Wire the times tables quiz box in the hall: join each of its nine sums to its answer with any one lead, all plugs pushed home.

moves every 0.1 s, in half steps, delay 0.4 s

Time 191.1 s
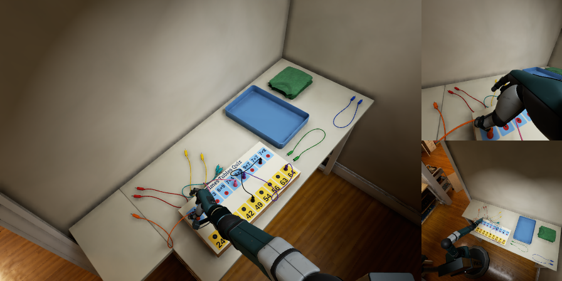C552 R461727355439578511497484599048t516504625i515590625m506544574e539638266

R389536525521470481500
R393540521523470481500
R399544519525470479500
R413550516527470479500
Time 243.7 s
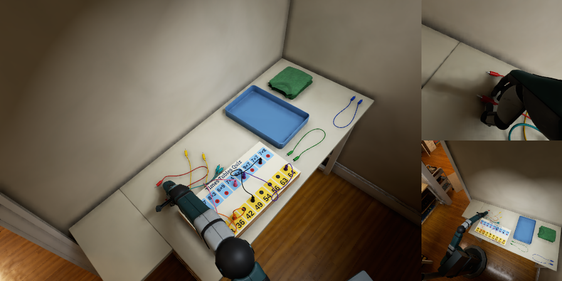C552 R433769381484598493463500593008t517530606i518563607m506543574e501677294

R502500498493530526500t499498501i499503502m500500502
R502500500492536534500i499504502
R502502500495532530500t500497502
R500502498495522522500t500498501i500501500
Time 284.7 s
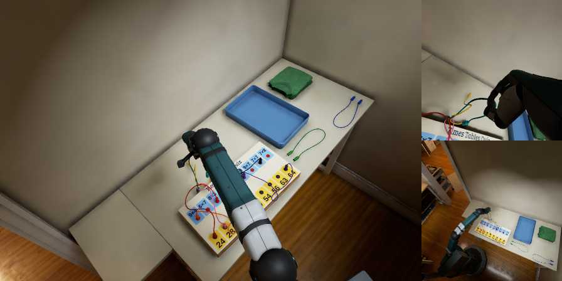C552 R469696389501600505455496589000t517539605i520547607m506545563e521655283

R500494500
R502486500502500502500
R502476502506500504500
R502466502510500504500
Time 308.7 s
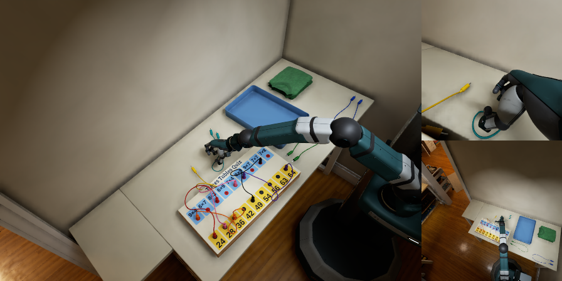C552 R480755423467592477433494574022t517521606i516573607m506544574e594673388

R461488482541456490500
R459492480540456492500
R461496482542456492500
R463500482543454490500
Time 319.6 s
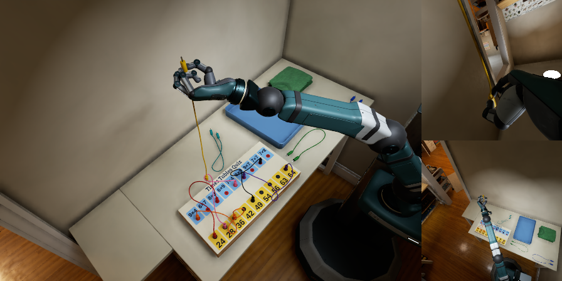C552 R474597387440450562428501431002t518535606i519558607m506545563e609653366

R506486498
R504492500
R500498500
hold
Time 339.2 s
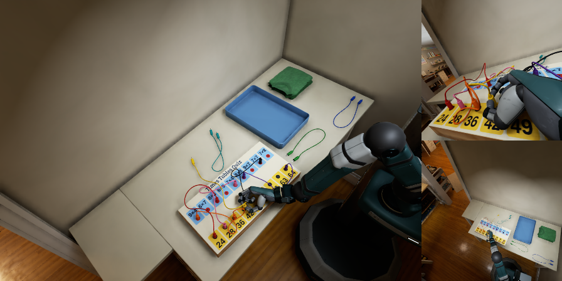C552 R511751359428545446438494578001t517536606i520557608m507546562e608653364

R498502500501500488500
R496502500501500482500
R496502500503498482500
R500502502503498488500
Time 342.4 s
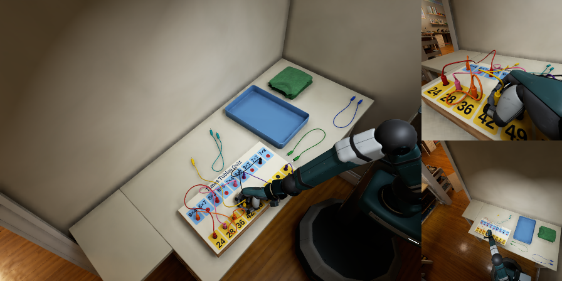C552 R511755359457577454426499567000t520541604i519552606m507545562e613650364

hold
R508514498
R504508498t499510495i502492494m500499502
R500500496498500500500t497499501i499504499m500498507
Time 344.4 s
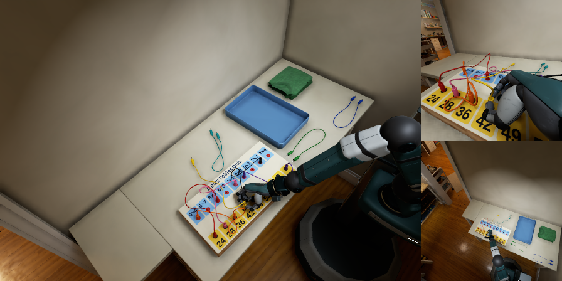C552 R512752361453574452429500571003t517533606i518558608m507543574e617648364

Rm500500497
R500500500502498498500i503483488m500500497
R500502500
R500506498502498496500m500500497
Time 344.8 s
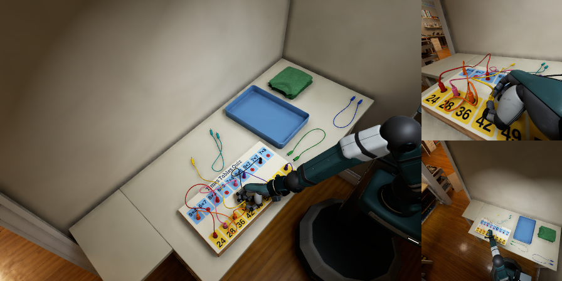C552 R512752361453574452429500571001t518534606i519557608m507543570e617648364

R500510498504496494500
R500516498m500500497
R502522498
R504526498
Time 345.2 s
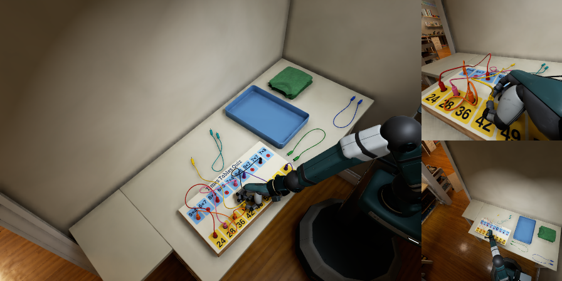C552 R512752361454575453429500570001t518534606i519557608m507543567e617648364

R504526498i503483489m500501499
R502524498
R502518498
hold
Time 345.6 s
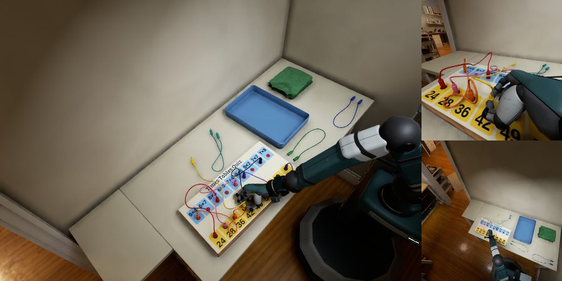C552 R512753361456577454428500569001t519534606i519557608m507543564e616648364

hold
R502508500t500516492i503485491
R502500500t499506496i501496496m500500505
R502498500t498496499i499509499m500498508
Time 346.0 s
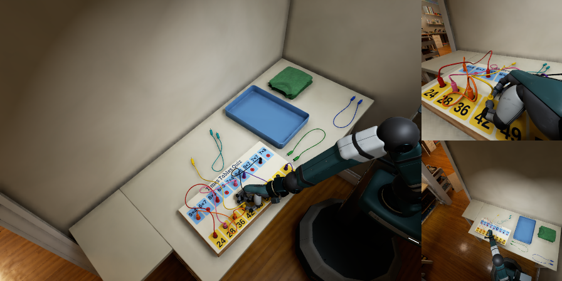C552 R512754361456577454427500569002t519534606i519557608m507544563e615649365

R502496500t498490500i498513500m500498508
R506488506498502500500t498489502i498514501m499500506
R511480513500502500500t499491502i499508501m499501504
R517454517504500500500t500497500i500502500
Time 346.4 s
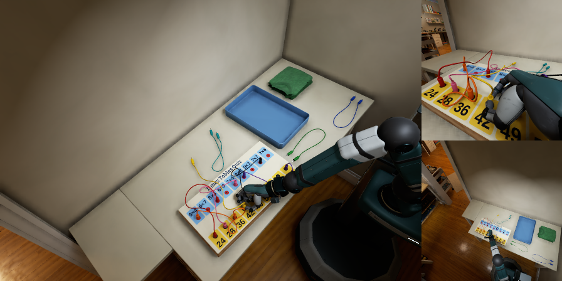C552 R512754361457577454427500569002t519534606i519558608m507544565e615649365

R521432519510496498500
R514424509524482497500
R504430496538468496500
R499444486544462496500
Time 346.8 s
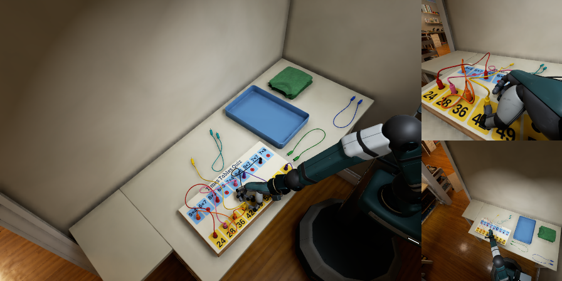C552 R514751363456577454428500570019t517523607i517571608m506543573e618647365

R499456480544460496500
R501468476544458496500
R503478474544458496500
R503482474544458498500
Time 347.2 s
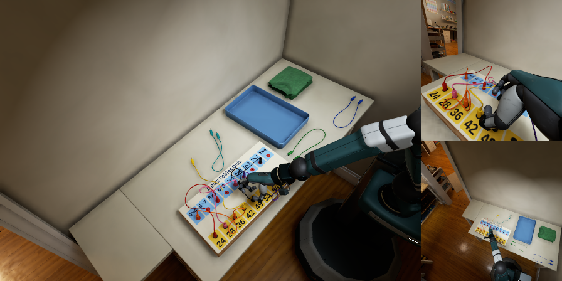C552 R517735365464587465418488556019t517523606i517571608m506543574e630642364

R503488474544458498500
R503492470542456498500
R503494470542456500500
R505496472542456502500
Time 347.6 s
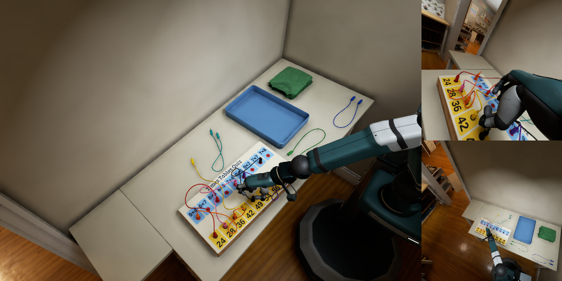C552 R517729361475596487405478521019t517523606i517571608m506543574e634640363

R507498474542458502500t500505500i500495500
R507500476542458500500t500505499i501496499m500500499
R505500478542458502500t500504500i500496500m501500500
R505502482542458502500t500504498i501495498m500500499
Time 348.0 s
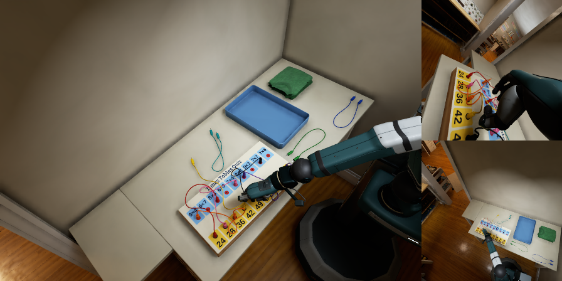C552 R518728356476596511404478481019t517523606i517571608m506543574e635640362

R505502486540462502500t500500501i500499501m500500501
R502502492528472501500t500502499i501496499m500500499
R502502494518482501500t500498501i500501501m500500501
hold
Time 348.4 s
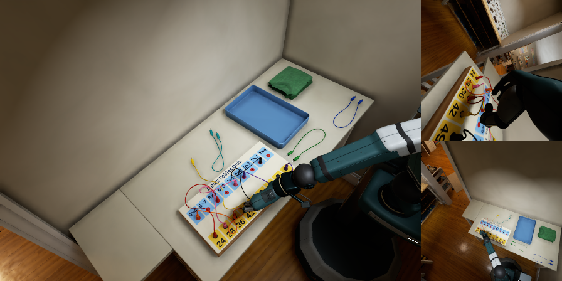C552 R519727352467589532416489446013t517528606i517567607m506543574e636640360

R500500498502498500500i499502501
hold
hold
B500500496
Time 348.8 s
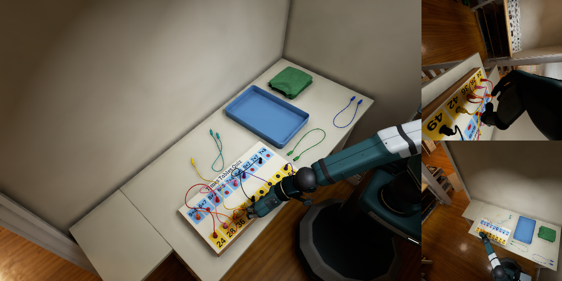C552 R520727351459581542428500430010t517529606i518564607m506543574e636640360

B500500484
B500500467
R500500502 B500500452
R500500502 B500500441
R500500502 B500500434
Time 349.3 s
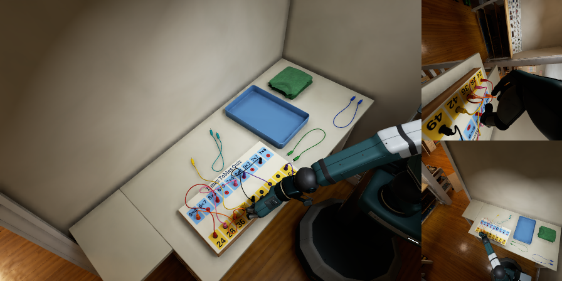C552 R519727351459581542428500430012t517527606i517566608m506543574e636640360

B500500432
B500500436
B500500443
B500500455
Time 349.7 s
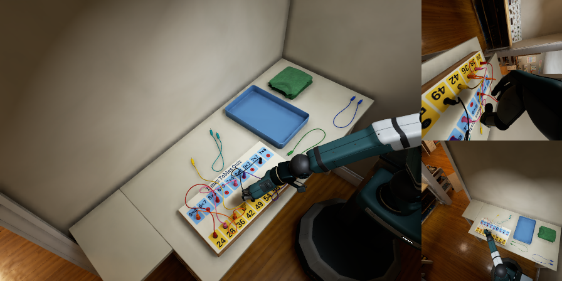C552 R518727372466581547419500441012t517527606i517566608m506543574e635640364

B500500470
B500500487
R500498498
hold
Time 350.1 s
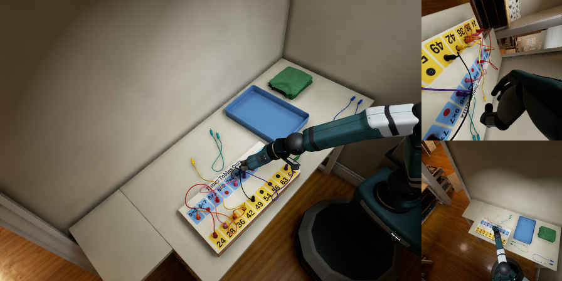C552 R520727401475581553410500457012t517527606i517566608m506543574e633640371

R500500500
hold
hold
hold
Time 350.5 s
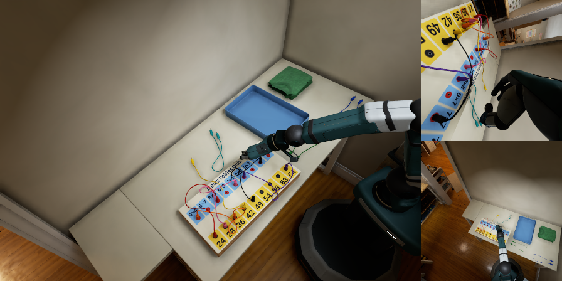C552 R522727409478581554407500463012t517527606i517566608m506543574e633640373

R498482500
R490466504
R459460512
R423470522
R398500529
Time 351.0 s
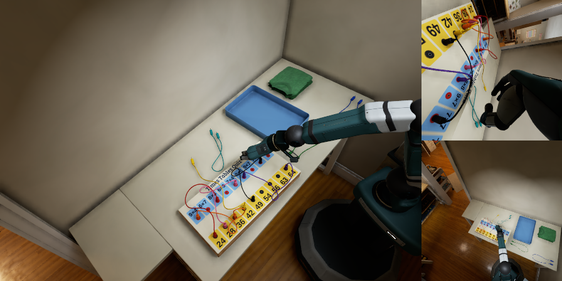C552 R522727409478581554407500462012t517527606i517566608m506543574e633640373

R390530531
R386546531
R388554531
R390560531
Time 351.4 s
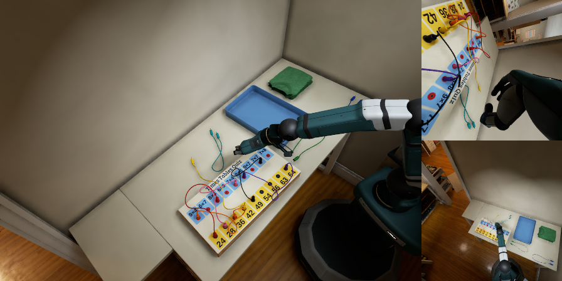C552 R513720411478581554407501462012t517527606i517566608m506543574e628641374

R392564529
R395570527
R401576527
R413582524502500504500
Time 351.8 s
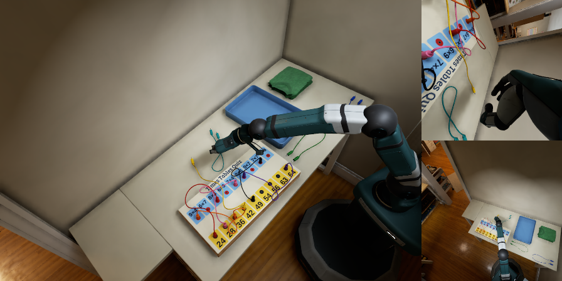C552 R489728418479581554407501463012t517527606i517566608m506543574e606654381

R429584519
R455568510
R480548503
R494524500
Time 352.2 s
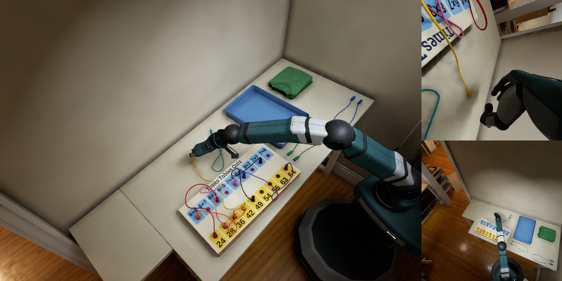C552 R466743425480582554407501463012t517527606i517566608m506543574e585677387

hold
hold
hold
R498514500
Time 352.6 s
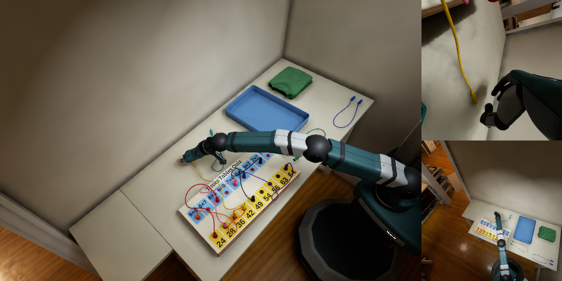C552 R456758428479581554407500463012t517527606i517566608m506543574e577697389

R498530500
R500542498
R500546498t501505500i501495500
R500536500
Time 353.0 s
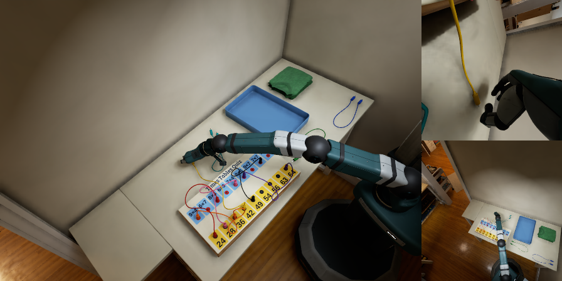C552 R456759428478581555407500463012t517527606i517566608m506543574e576697389

R500524500t500504500i500495500
R500510500t500502500i501495500
Rt500502500
R502510500t500502500i501495500
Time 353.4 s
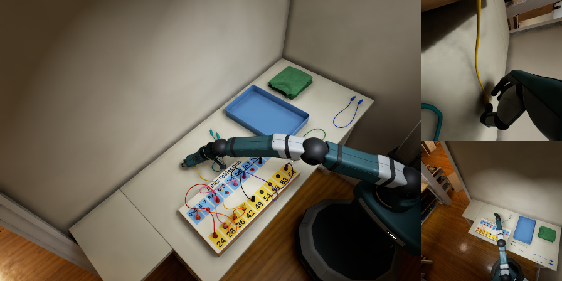C552 R456767428478581555407500463011t517528606i517565608m506543574e575701389

Rt500503500i500495500
Rt500501499i500497499
R502508500t501508495i501492495m500500498
R502502502t502514491i503486491m500500497
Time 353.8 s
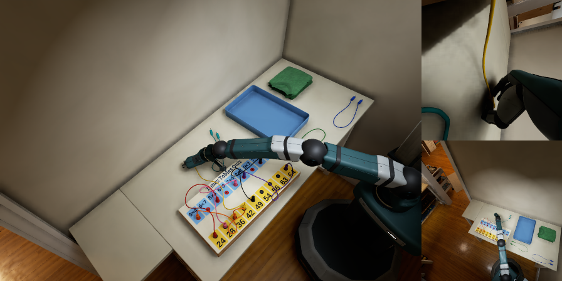C552 R455769428477581555407499463004t518533606i518560608m506543574e575703389

R502488500t503517491i503485491m500500497
R500472500t503517490i504484490m500500497
R500460500t502514493i502487493m500500497
R500464500t501510495i501491496m500500497
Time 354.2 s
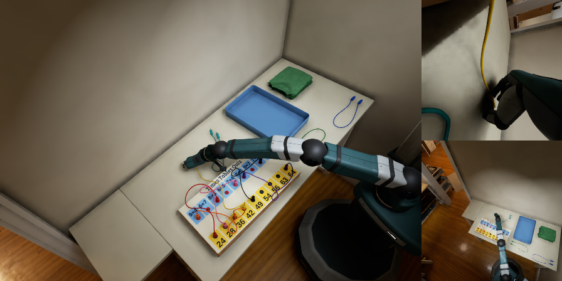C552 R456769428478581555407499463002t517534606i518558607m506543574e575702389

R500474500t500508496i501493497m500500497
R500486500m500500497
Rm500500497
hold
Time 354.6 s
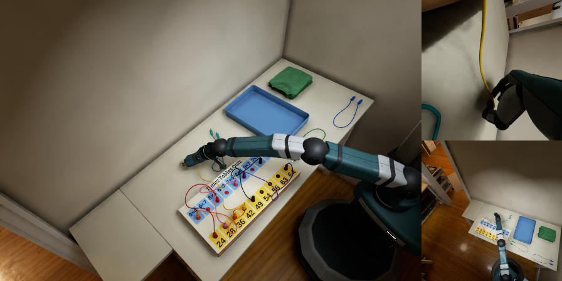C552 R456764428478581555407500463002t518534606i519557607m506543570e576700389

Rm500500497
R500498500
R500490500
R502476498498502500500m500502499
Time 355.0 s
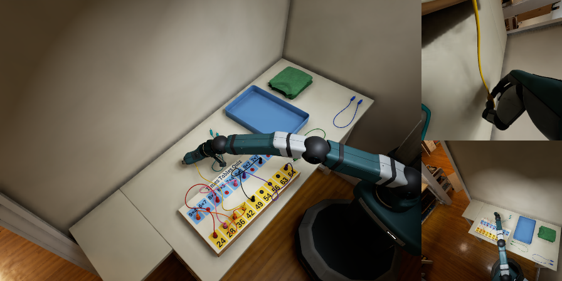C552 R456761428478581555407500463002t518534607i519557608m506543566e576698389

R506450490492508504500
R513428483484514507500
R521418473473522511500
R526416467465528514500
R526416463463528516500t501509495i502492496
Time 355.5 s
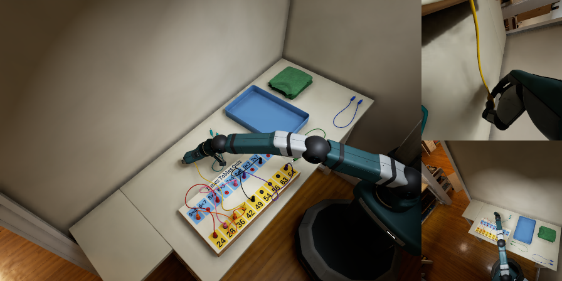C552 R456758428478581554407500463002t518534607i519557608m506544563e577697389

R528420461463528514500i501493496
R526426459461528514500
R524432453459528516500
R525442445457526516500
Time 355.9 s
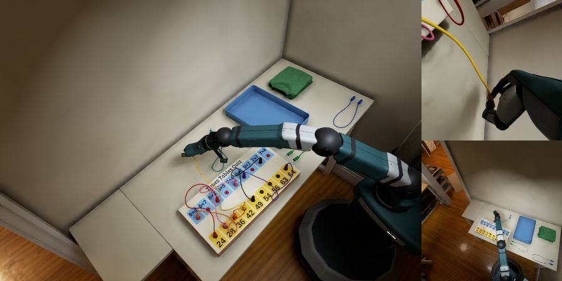C552 R460742422478588542403486479003t518534607i519557608m506545563e583682386

R525448441457526516500
R523454439455524516500
R523456437455524516500
R521458435453524514500
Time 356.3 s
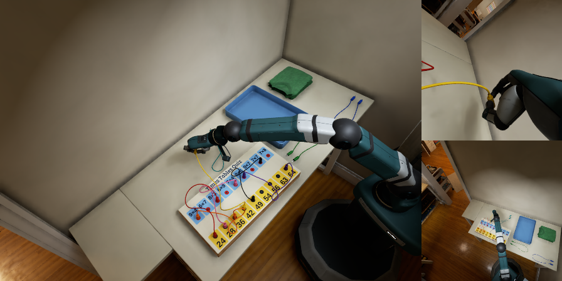C552 R465726412473594520404471506003t518534607i518557608m506545563e592667382

R521462435453522514500
R515474435451522514500
R509490434449522514500
R501510434449520514500
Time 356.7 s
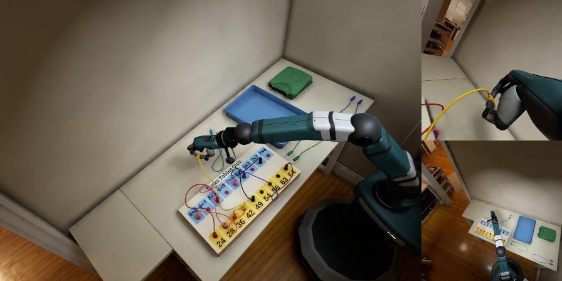C552 R470715398462592495412466534003t518534607i518557608m506545563e601657377

R495526438449518512500
R491548441453516510500
R491564447460512508500
R494574464474508505500
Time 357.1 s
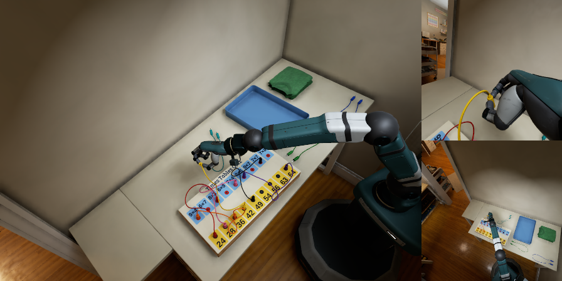C552 R473709383449581469424475560003t518534607i518557608m506545563e607652373

R497580480488502501500
R498576490496500502500
R500566494
R500556498
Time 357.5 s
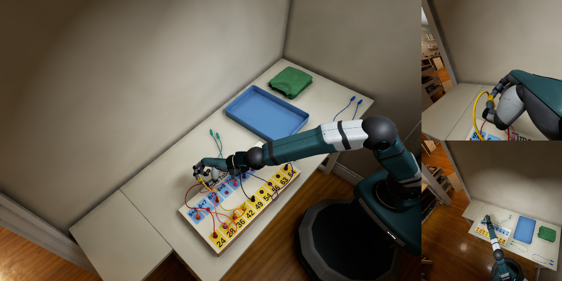C552 R471718370439562451433492574003t518534607i518557608m506545563e604654370

R500548500
R500534500
R500520500
R502510500i502491496
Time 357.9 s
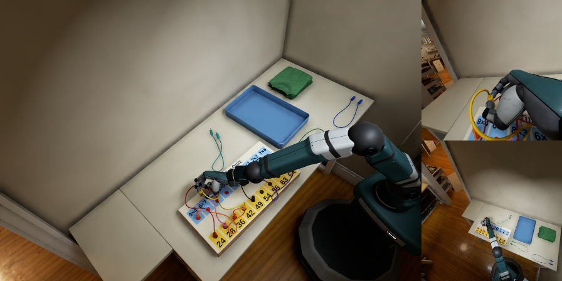C552 R470734367437559449434496575003t518534607i518557608m506545563e598659369

hold
hold
hold
hold
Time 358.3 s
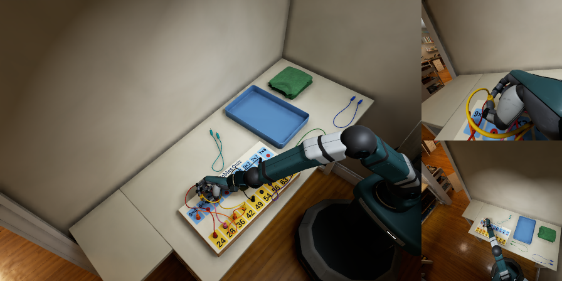C552 R470741366437559449434496575003t518534607i518557608m506545563e594662370

R504506496
R510514490498500498500
R519526481498498498500
R523534475498498500500
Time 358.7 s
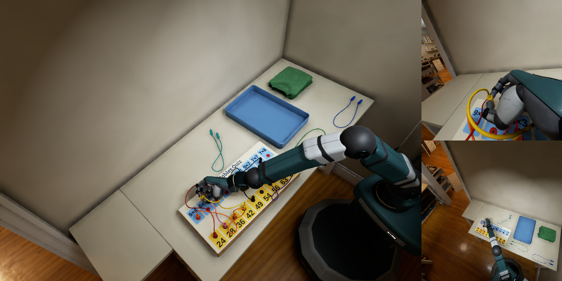C552 R470742366437559449434496575003t518534607i519557608m506545563e594662370

R517530481498498500500
R508520490
R502514496
R500512498
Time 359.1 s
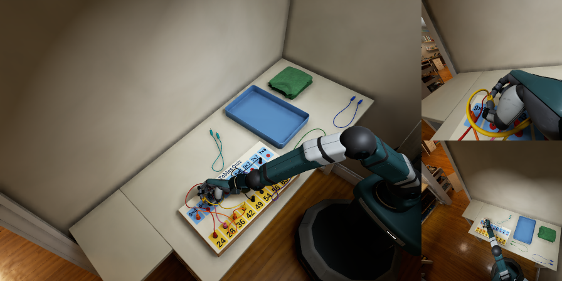C552 R473745364438559448434497575003t518534607i519557608m506545563e594662369

R500508498
R500506500
hold
Rt501511495i501490495
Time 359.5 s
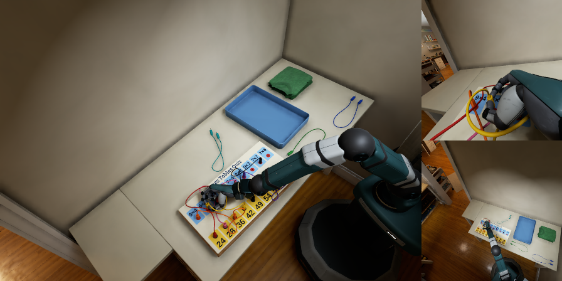C552 R475750362439558447433497574003t518534607i519557608m506545563e593663368

Rt501513494i501489494
Rt501514492i502487492
Rt502517490i503484490
R500504500t502519489i504483489
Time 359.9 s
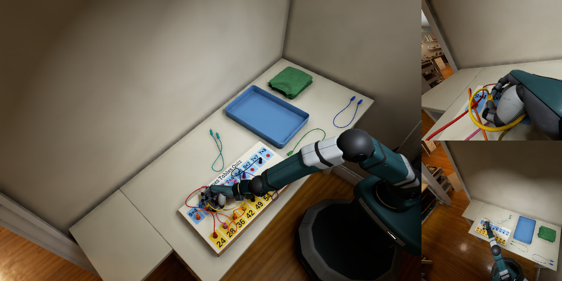C552 R475751361439558447433497574003t518534607i519557608m506545563e593664368

R500508500t502520488i504482488
R500512500
R502518500
R502522498
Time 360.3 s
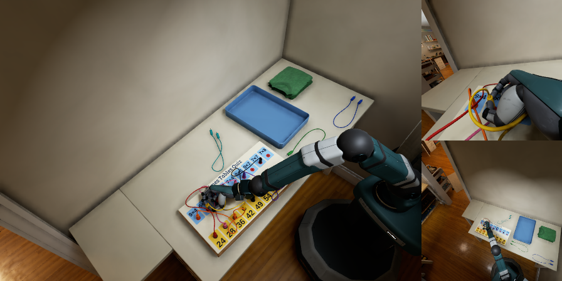C552 R475751362439558447433497574003t518534607i519557608m506545563e593664368

R504524498
R502528498
R502528498
R502528498
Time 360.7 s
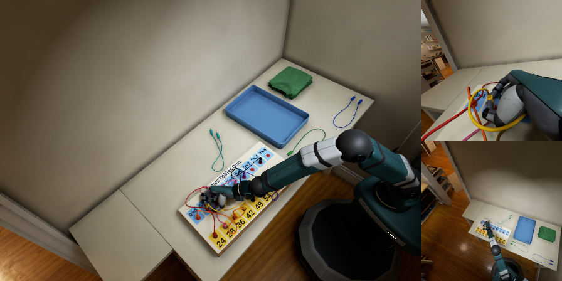C552 R475752362438558447433497574002t518534607i519557608m506545563e592665368

R502526498
hold
hold
R500508500t500517490i503484490m500500501
